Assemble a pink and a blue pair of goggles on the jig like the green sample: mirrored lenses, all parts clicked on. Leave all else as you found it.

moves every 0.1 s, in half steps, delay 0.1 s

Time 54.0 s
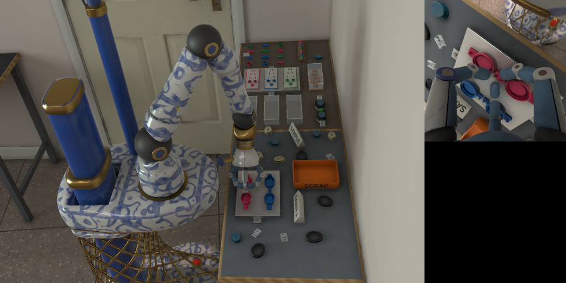C541 R494809538496591460508540591018t500483632i515508633m485508632e474674551

R501502502520500498500t500505500i495497500m505498500
R499502503520500498500t500504500i496498500m505497500
R499502503520500498500t500504500i496498500m505497500
R499502503521500499500t500505500i495497500m505497500
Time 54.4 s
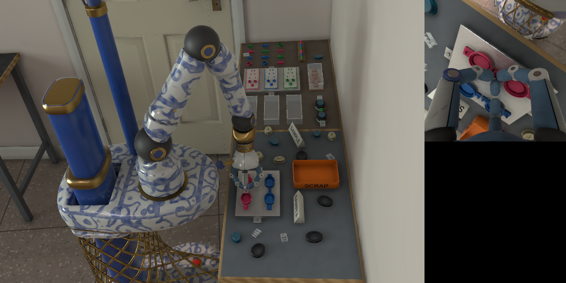C541 R495809538497596472509528596006t500490633i509505633m490506633e473672545

R501502502521500499500t500505500m505497500
R501504502518500499500t500501499i498499498m503498498
R501510502511500498500t500503498i496498497m505497497
R500516500i495497497
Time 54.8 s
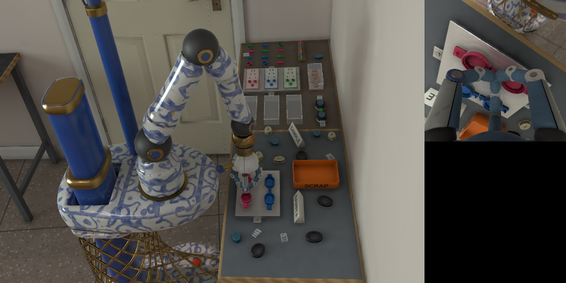C541 R495810539499599487509513599000t500492633i507504633m493503633e473670537

R500518500t500506497i493496496m507497496
R500522500t500510493i487493490m514493490
R499524498t500514490i481491485m519491485
R499526498i482491486
